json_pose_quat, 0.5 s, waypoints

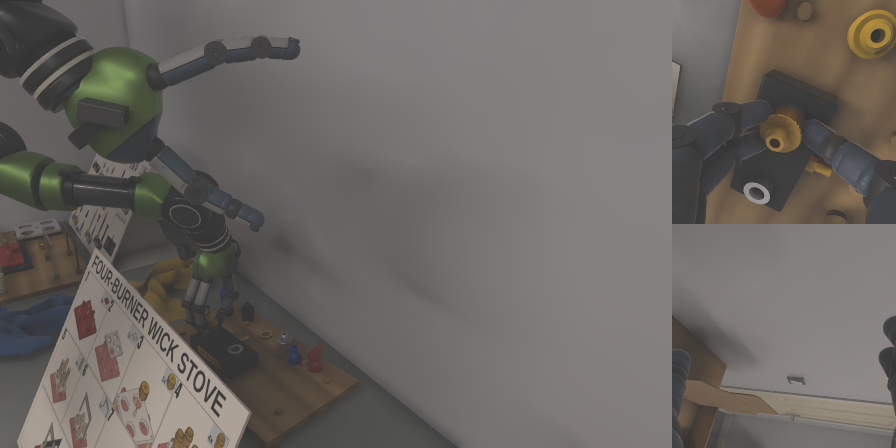R 651 -272 471, 97 -8 -24, 24 -2 97, 126, tips 0 -75 146, 12 74 147, -12 74 147. L 557 105 61, -18 -18 -97, 65 72 -25, 20, tips 0 20 144, 12 -17 146, -12 -18 146. Base. Camera 632 -699 562, 17 91 -37, 98 -19 0
{"right": {"position": [0.651, -0.272, 0.471], "rotation": [0.456, 0.579, 0.533, 0.416], "gripper": 0.126, "thumb": [0.000, -0.075, 0.146], "index": [0.012, 0.074, 0.147], "middle": [-0.012, 0.074, 0.147]}, "left": {"position": [0.557, 0.105, 0.061], "rotation": [0.050, -0.358, -0.925, 0.119], "gripper": 0.020, "thumb": [0.000, 0.020, 0.144], "index": [0.012, -0.017, 0.146], "middle": [-0.012, -0.018, 0.146]}, "base": [0.000, 0.000, 0.000]}

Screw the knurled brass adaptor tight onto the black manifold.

{"left": {"position": [0.560, 0.104, 0.061], "rotation": [0.088, -0.720, -0.683, 0.084], "gripper": 0.005, "thumb": [0.000, 0.009, 0.141], "index": [0.012, -0.009, 0.143], "middle": [-0.012, -0.010, 0.144]}, "base": [0.000, 0.000, -0.001]}
